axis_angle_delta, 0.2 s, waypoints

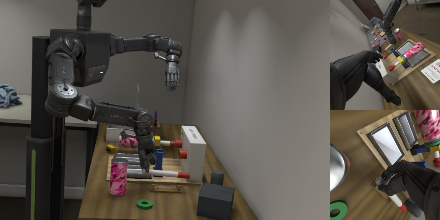R 471 -280 76, 41 -36 -84, -29 82 -49, 14, tips 13 26 104, 21 52 105, 7 53 105, -8 34 48, -18 34 43. L 422 140 330, -4 0 -100, -34 94 1, 81, tips 12 21 98, 18 -99 98, 3 -100 100, -11 -100 96, -23 -96 80. Base. Camera 844 -1643 624, -23 95 -22, 96 25 9

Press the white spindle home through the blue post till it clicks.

right position: -3.8 4.0 8.6; rotation: 0.97 0.25 -0.04 16.0; gripper: 0.0; thumb: 0.5 4.1 -2.6; index: -0.5 -2.0 -0.9; middle: -0.3 -2.1 -1.2; ring: 0.0 0.0 0.0; little: 0.0 0.0 0.0
left position: 0.0 0.0 0.0; rotation: -0.08 -0.99 0.08 0.4; thumb: 0.0 0.0 0.0; index: 0.0 0.0 0.0; middle: 0.0 0.0 0.0; ring: 0.0 0.0 0.0; little: 0.0 0.0 0.0
base: 0.0 0.0 0.1
